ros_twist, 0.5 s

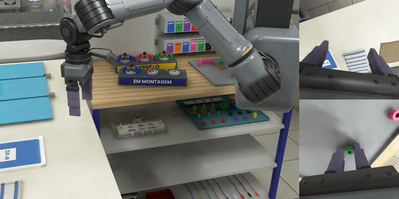R 41 -656 21, 0 0 -100, -89 45 0, 27. L 529 414 306, 0 0 -100, 0 100 0, 94. Base. Camera 190 1344 770, 14 -90 -42, -99 -17 2

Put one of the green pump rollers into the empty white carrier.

right_twist: {linear: {x: 0.000, y: 0.000, z: 0.018}, angular: {x: 0.00, y: 0.00, z: 0.00}}
right_gripper: {position: 0.011}
left_twist: {linear: {x: 0.000, y: 0.000, z: 0.000}, angular: {x: 0.00, y: 0.00, z: 0.00}}
left_gripper: {position: 0.094}
cmd_vel: {linear: {x: 0.000, y: 0.000}, angular: {z: 0.000}}
